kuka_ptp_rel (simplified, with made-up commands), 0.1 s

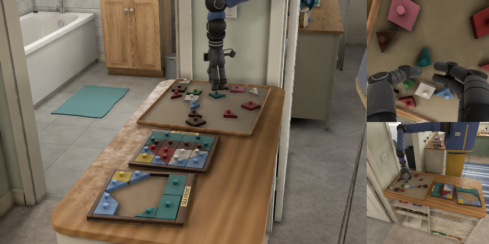R joints 95 75 -117 97 -68 -2 1, 621 -675 54, 1 0 -100, -35 94 0, 22, tips 0 -23 159, 15 21 160, -15 21 160. Torso joints 835. Base. Camera 439 1244 777, 15 -90 -42, -99 -16 -2

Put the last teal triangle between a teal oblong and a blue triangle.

PTP_REL {A1 -0.03, A2 0.15, A3 -0.14, A4 -0.22, A5 0.16, A6 0.04, A7 -0.36}
GRIP(22.2)
